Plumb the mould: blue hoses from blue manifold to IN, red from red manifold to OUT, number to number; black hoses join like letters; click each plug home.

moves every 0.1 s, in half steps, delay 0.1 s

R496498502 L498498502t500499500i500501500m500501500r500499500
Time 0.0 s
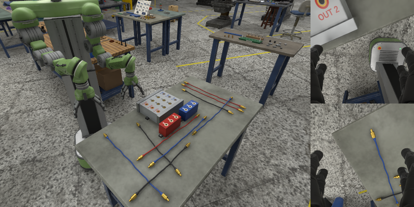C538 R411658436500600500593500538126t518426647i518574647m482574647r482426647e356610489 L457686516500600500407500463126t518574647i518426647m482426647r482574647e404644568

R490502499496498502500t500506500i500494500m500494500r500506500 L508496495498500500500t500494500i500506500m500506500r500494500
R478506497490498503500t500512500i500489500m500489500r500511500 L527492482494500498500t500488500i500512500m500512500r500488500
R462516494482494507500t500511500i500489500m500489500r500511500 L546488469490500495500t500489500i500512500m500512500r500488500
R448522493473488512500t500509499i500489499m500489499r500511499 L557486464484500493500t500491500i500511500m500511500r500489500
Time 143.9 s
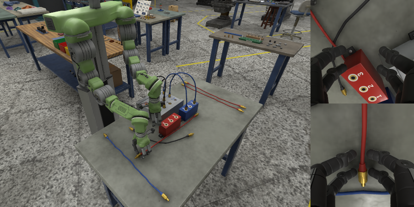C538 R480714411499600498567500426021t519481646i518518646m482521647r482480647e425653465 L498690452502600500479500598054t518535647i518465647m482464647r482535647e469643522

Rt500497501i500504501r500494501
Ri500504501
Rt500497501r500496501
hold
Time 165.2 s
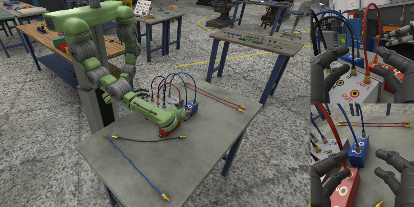C538 R541668454538548579587510452045t518470646i518530647m482530647r482470647e456629450 L484669489599488489489500401044t519530646i518470646m482470646r482530646e446665569

R554438532462506528500 L491472515501504486500
R550442537460510523500 L491476515501502486500
R547442541461514521500 L491478513499502488500
R543446545461518517500 L491478513499502488500
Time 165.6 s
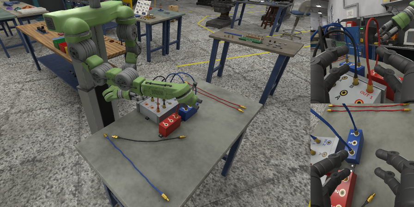C538 R551658459531571563583512445045t518470646i518530647m482530647r482470647e463619455 L482664491597480487487502401044t519530646i518470646m482470646r482530646e447665572

R539446547461520513500 L489478513501504488500
R533450550461522509500 L489480513501504488500
R531450552462524505500 L489480511499502490500
R529454552466526502500 L491480511499502490500
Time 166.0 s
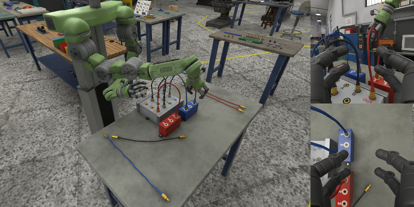C538 R560648467530588537573503432045t518470646i518530647m482530647r482470647e469610467 L481660494595473484484503401044t519530646i518470646m482470646r482530646e448665575

R527456550468526498500 L491476511501502490500
R525458546470524496500 L491474513501502490500
R525458544474522494500 L489472513499500490500
R526460534482518495500 L489474513
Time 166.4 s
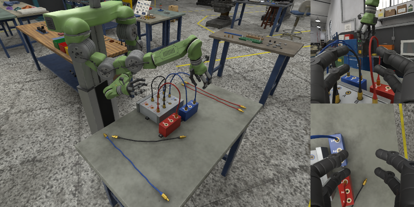C538 R567638478535594506558484420045t518470646i518530647m482530647r482470647e473604483 L479654497592466483483504402044t519530646i518470646m482470646r482530646e449664578

R521466523488514495500 L491478511500500496500
R511480511 L494486506
R502492504
hold
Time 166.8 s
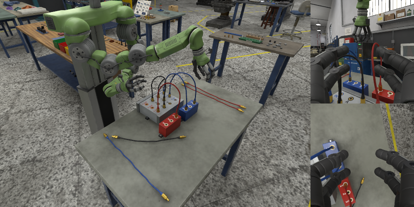C538 R571633482537593497551477417045t518470646i518530647m482530647r482470647e475600487 L478650499591463483483505402044t519530646i518470646m482470646r482530646e450664579

hold
hold
hold
hold
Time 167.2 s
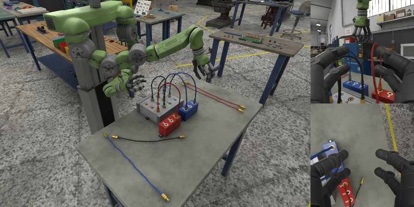C538 R571632482537593497551477417045t518470646i518530647m482530647r482470647e475600487 L478650498591463483483505401044t519530646i518470646m482470646r482530646e450664579

hold
R496500498
R494500498 L496500498
hold
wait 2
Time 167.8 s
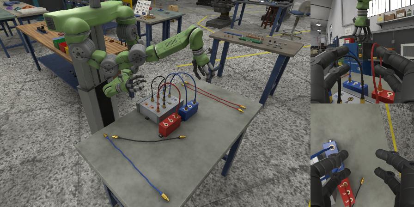C538 R571633481537593497551477417045t518470646i518530647m482530647r482470647e475601486 L478650498591463483483505401044t519530646i518470646m482470646r482530646e450664579

B499500499
B494495489
B486488471
B477482454
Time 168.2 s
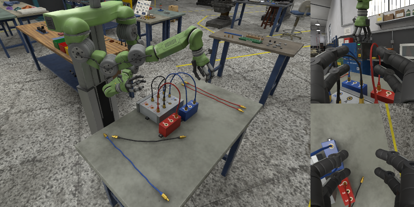C538 R569633479537593496550477416045t518470646i518530647m482530647r482470647e473601486 L476651497591464481482505402044t519530646i518470646m482470646r482530646e449664579

B474480447
B476481453
B484487468
B493493485
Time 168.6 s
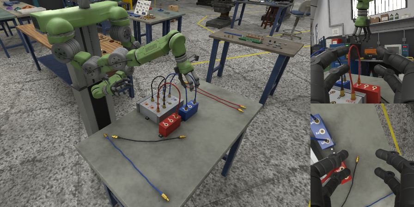C538 R543632454537592491537477410045t518470646i518530647m482530647r482470647e452601476 L453650485587463469468505405044t519530646i518470646m482470646r482530646e442664571

B501490486
B504479473
B503465455
B502453441
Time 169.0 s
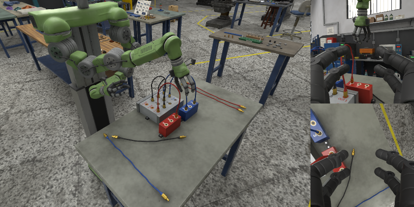C538 R538633444535593488532476408045t518470646i518530647m482530647r482470647e445601469 L451651480586464464462504407044t519530646i518470646m482470646r482530646e439664565

L469496482 B502444432
B502440429
B501442431
B501449437
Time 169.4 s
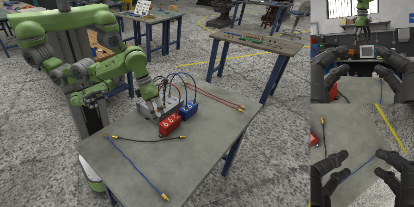C538 R491633390533593482511477403045t518470646i518530647m482530647r482470647e408601437 L414650445575463445443506418044t519530646i518470646m482470646r482530646e425664532

B501459447
B501470461
B501483478
hold
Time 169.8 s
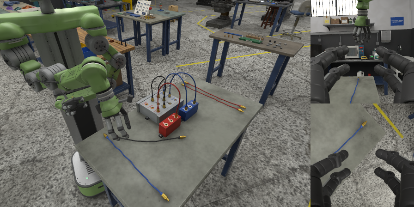C538 R466632371531593478500477403045t518470646i518530647m482530647r482470647e390601427 L396650434569463437434505425044t519530646i518470646m482470646r482530646e417664519

hold
R506500504
hold
hold
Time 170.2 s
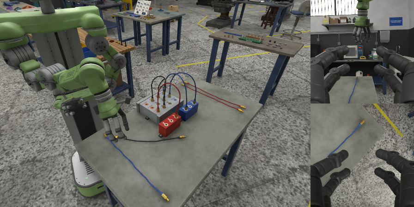C538 R467633371530593477500476403045t518470646i518530647m482530647r482470647e387601426 L397650434569463437434505425044t519530646i518470646m482470646r482530646e415664517

hold
hold
R496502506 L500500500500500498500
R494516524 L515502491503496490500
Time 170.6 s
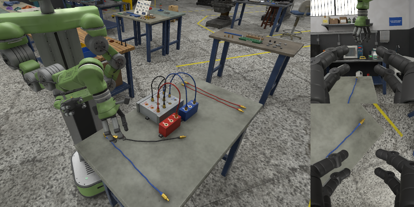C538 R466633370530593478499477403045t518470646i518530647m482530647r482470647e387601426 L396650434568463437434505425044t519530646i518470646m482470646r482530646e415664517

R487532541500500502500 L531504480507490480500
R483540551502502502500 L552510465516486469500
R481542551504504504500 L569520456525482460500
R481540547504504504500 L582528449529480458500
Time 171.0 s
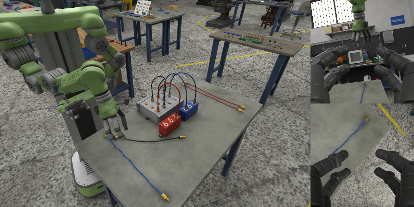C538 R463640379529593478498477403045t518470646i518530647m482530647r482470647e384610431 L406652427566456439444526421044t519530646i518470646m482470646r482530646e417664520

R481538543504504506500 L588534446533482460500
R485536541506504506500 L590538446537484462500
R485534539506504506500 L590540448538486466500
R486532537504504504500 L590542448540490473500
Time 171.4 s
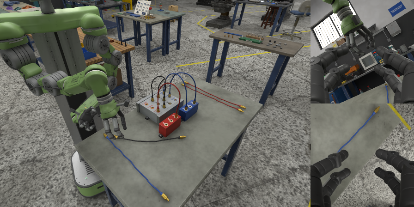C538 R460647387525595480497480402045t518470646i518530647m482530647r482470647e382615435 L422659417562453437463553424044t519530646i518470646m482470646r482530646e416664522

R486530537504504504500 L586544448541494479500
R486528535506504506500 L584546449541496483500
R486530533506502506500 L585546450539498487500
R488528533504504504500 L585548451541500489500
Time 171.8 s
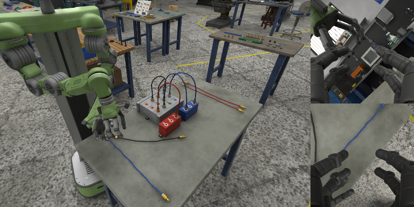C538 R457655395520596482495483402045t518470646i518530647m482530647r482470647e380619440 L443669405559464427477579443044t519530646i518470646m482470646r482530646e413664522

R486530533504504504500 L587550452541500493500
R486528533506504506500 L587548456540502495500
R486530533506504506500 L589546458540506497500
R484532533506504506500 L593544460542508501500
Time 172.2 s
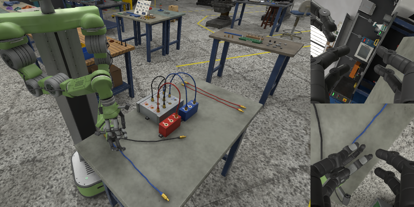C538 R455661402516597485492486401045t518470646i518530647m482530647r482470646e378622443 L462680395556483419481593467043t519530646i518471646m482470646r482530646e412664516

R486532535506504504500 L593546464544510503500
R486532537506504506500e493520514 L594544470544510505500
R483534539506506506500 L598542476546512505500
R483534541506506506500 L603540487550514507500
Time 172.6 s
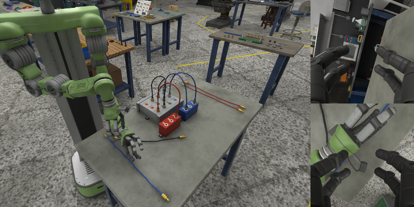C538 R452668409512599488489489401045t518470646i518530647m482530647r482470647e376626447 L481690388550510414478598498044t519530646i518470646m482470646r482530646e416663508

R483536541506506506500e495504508 L606538499552516507500e552490447
R483538543506506506500e491514515 L605536513555518510500e562478448
R483536545506506504500e487518515 L600532527557518510500
R483534543508506505500e491520515 L591520542557516510500
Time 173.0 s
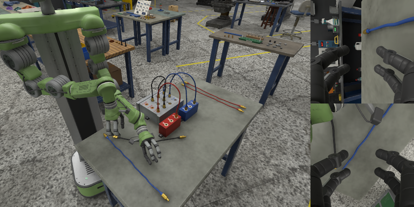C538 R449675417508599491486492401045t518470646i518530647m482530647r482470647e374628449 L500698389539540417475591532044t519530646i518470646m482470646r482530646e424662500

R481534543508506507500e491514513 L583514554559516510500e579450455
R481536541506506506500e491514513 L576506565559516510500e579450457
R483536541506506504500e489512513 L569498573559516512500e548466475
R483532539506506504500 L559490580557516512500
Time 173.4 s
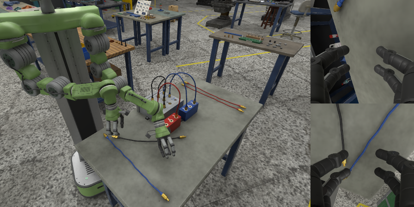C538 R446683425504600494482495402045t518470646i518530647m482530647r482470647e371632453 L518702401527572436475569567044t519530646i518470646m482470646r482530646e440652491

R482532537506506504500 L552488586559516512500
R486528537506506504500 L545476585557516512500
R486532537506506504500e500506506 L534474586557514514500e566416466
R486530533504506502500e493514510 L524474586553514514500e560428468
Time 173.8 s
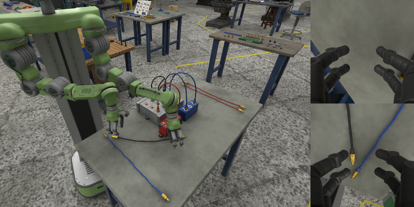C538 R443690434500600499477499403045t518470646i518530647m482530647r482470647e369634456 L529699422512595471480531593044t519530646i518470646m482470646r482530646e457637484

R486530529502504502500e494510506 L519476581549514513500e552452473
R486530523502502502500e494516506 L511490571539510513500e541478481
R491520513502502500500 L509494553528506508500
R496512506 L500502528516504505500
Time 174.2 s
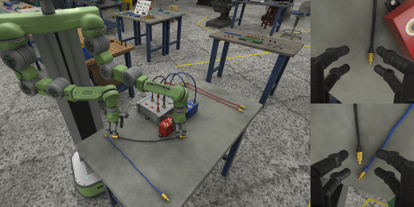C538 R441696438499600500475500403045t518470646i518530647m482530647r482470647e367636458 L533696436503600496485505599044t519530646i518470646m482470646r482530646e465631481

hold
L496498500
hold
hold
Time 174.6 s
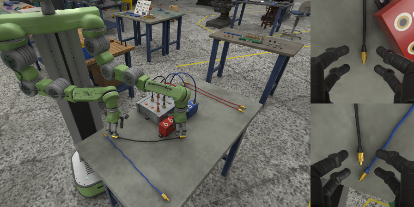C538 R441697439499600500474500403045t518470646i518530647m482530647r482470647e366638458 L533697439502600500486500599044t519530646i518470646m482470646r482530646e466629480

R502516502t500505500i500495500m500495500r500505500 L498516504t500495500i500505500m500505500r500495500
R506536504t500511500i500489500m500489500r500511500 L498536506500498500500t500489500i500511500m500511500r500489500
R506550504t500511500i500489500m500489500r500511500 L498552506500496500500t500489500i500511500m500512500r500488500
R506554504500500500500t500511497i500482495m500482495r500518495 L498554504498496498500t500488497i500517495m500518495r500482495
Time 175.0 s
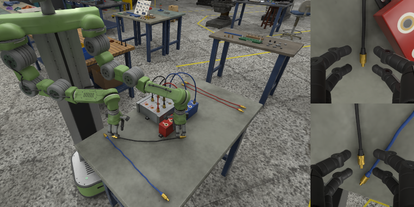C538 R442702439499600501474500403031t518477646i518524647m482524647r482476647e367639458 L533702439501600501485500599031t519523646i518476646m482476647r482524647e467631480

R504552504t500501500i500499500m500499500r500501500 L498550504498496498500t500499500i500501500m500501500r500499500
R500542502t500506498i500492497m500492497r500508497 L496542504t500496499i500506498m500506498r500494498
R498534502t500519492i500475488m500475488r500525488 L496532502t500482492i500524488m500524488r500476488
R496528502t500501500i500497500m500497500r500503500 L496526502t500469482i500542472m500542472r500458472
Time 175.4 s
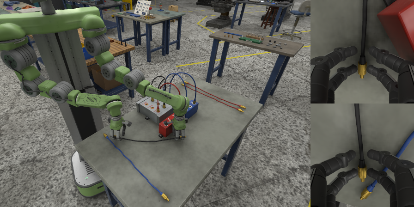C538 R443712440498600501474500403014t518485645i518514644m482514644r482486644e369643458 L533712440502600500483500599015t519516645i518485645m482485645r482515645e467635480

R498516502t500493503i500509504m500507503r500493503 L498514502t500506503i500492504m500494503r500506503
Rm500509504r500492504 L496514502m500491504r500508504
R498512500i500509503m500507503r500493503 Li500484507m500490505r500509505
Rt500498501m500505502 Li500484505m500493503r500508503e502516498
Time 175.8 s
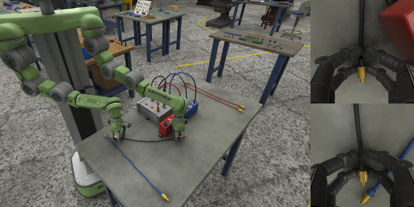C538 R443714440499600501475500403016t518483646i518515646m482517646r482483646e370644458 L533714440503600500483501599006t519516646i518494642m482482646r482516646e467636480

Ri500503501 Li500482507m500498501r500501501
Rt500499501i500503501 Li500481507m500501499r500499499e500516498
Ri500503501 Li500479508m500503499r500498499
Ri500503501 Li500477508
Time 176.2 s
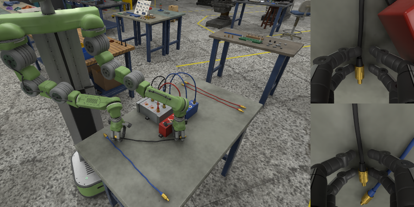C538 R443714440499600500474500403019t518483646i518517646m482518646r482482647e369644458 L533714440502600500483501599011t519518647i518491642m482479647r482519647e467637480

Ri500503501m500504502r500497501 Li500476508m500503499
Ri500503501 Li500474508m500503499
Rt500498501r500498501 Li500473508m500504499
Ri500503501 Li500472508
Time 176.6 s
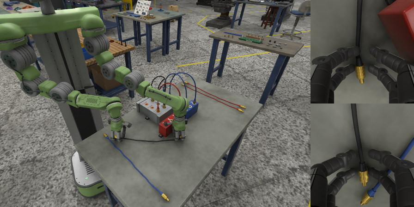C538 R443714440499600500474500403020t518482647i518518646m482518647r482481647e369644458 L533713440502600499484501599013t519518647i518489643m482480647r482518647e468637480

Li500471508m500504499
Li500470508
Li500469507
Rr500499500 Li500468507m500504499
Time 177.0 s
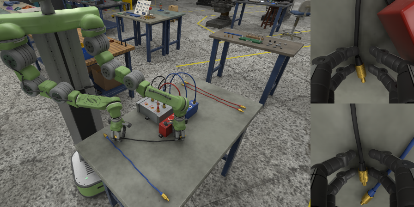C538 R443714440499600500474500403021t518482647i518519647m482518647r482481647e369644458 L533713440502600499484501599015t519518647i518487645m482481647r482518647e468637480

Rt501499500 Li500468506m500505498
Ri500501501m500504501r500500501 Li500467506
Rr500501500 Li500467506
Li500467506
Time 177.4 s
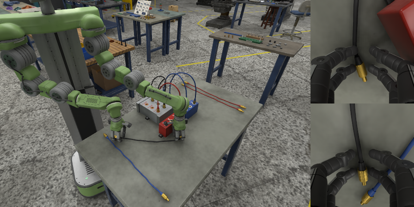C538 R443714440499600500474500403022t519481647i518519647m482518647r482481647e369644458 L533713440502600499484501599017t519518647i518485646m482482646r482518647e468637480

Rt499501500 Li500467505
Rr500501499
Rm500503500 Li500467505
hold
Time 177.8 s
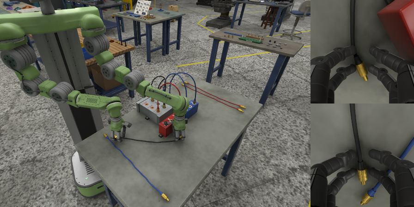C538 R443714440499600500474500403021t518482647i518519647m482519647r482482647e369644458 L533713440502600499484501599020t519518647i518482646m482482646r482518647e468637480

Ri500501500
Rm500501500
Rt500502499i500500501m500501500 Lt500499500i500473505m500502500r500499500
Rt500506499i500495500m500495500r500504500 Lt500494500i500498503m500500501r500495500
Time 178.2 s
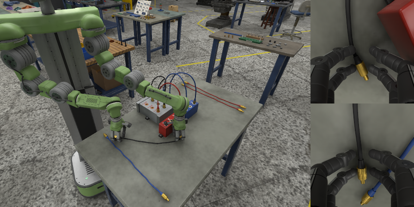C538 R443714440499600500474500403021t518482647i518519647m482521647r482482646e369644458 L533713440502600499484501599021t519518647i518481646m482482646r482518647e468637480

Rt500506500 Li500503501m500499500
Ri500495500m500495500r500504500 Lt500494500i500504501r500495500
Rt500504500i500495500m500495500r500504500 Lt500494500i500504501r500495500
Rt500505500i500495500m500499500r500499500 Lt500494500i500498501r500495500
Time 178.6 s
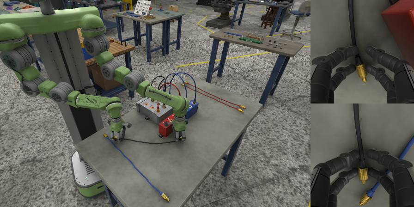C538 R443714439499600500474500403011t518488647i518514646m482517647r482485647e369644458 L534713439503600499483502599009t519512647i518487645m482481647r482514647e468637480

Rt500505500i500495500 Lt500494500r500499500
Rt500505500i500495500r500499500 Lt500494499
Rt500505500i500495500 Lt500494499i500497501m500501500
Rt500506500i500494500 Lt500499499i500498501r500497499
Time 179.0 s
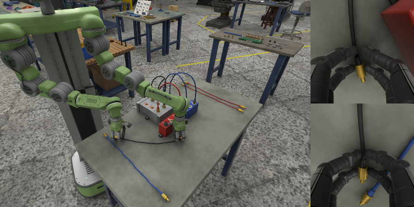C538 R443714440499600500474500403005t518492647i518512647m482517647r482484647e369644458 L534713439503600498483502599003t519504647i518485645m482480647r482512647e467637480

Rt500502499i500498499r500501500 Lt500488493i500517494m500520492r500478490
Rt500522488i500469483m500470486r500529486 Lt500474482i500538478m500542476r500458472
Rt500537472i500450459m500451464r500549464 Lt500464468i500551457m500555453r500447448
Rt500545459i500443440m500444445r500555445 Lt499465467i500550454m500556450r500447445
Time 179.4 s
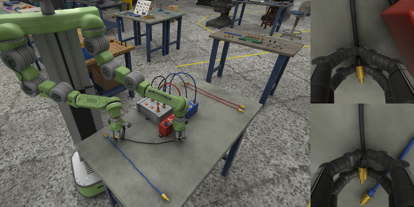C538 R443714440499600500474500403004t518493647i518512647m482514646r482487646e369644458 L533713439503600499483502599000t519498644i518489643m482482646r482509646e467637480

Rt500545460r500554446 Li500550454r500447445
Rt500544461m500445446r500553447 Li500550455
Ri500443442r500553449 Lt500466468m500555451
hold
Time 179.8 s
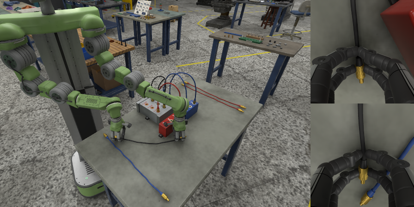C538 R443714440499600500474500403003t518493646i518512646m482514646r482488645e369644458 L533713439503600499483501599000t518497643i518489643m482483645r482509645e467638480

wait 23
Rt500543463
hold
hold
hold
hold
hold
hold
hold
hold
hold
R496500502 L494504506
R498490502 L494496506
R498478502 L494480500
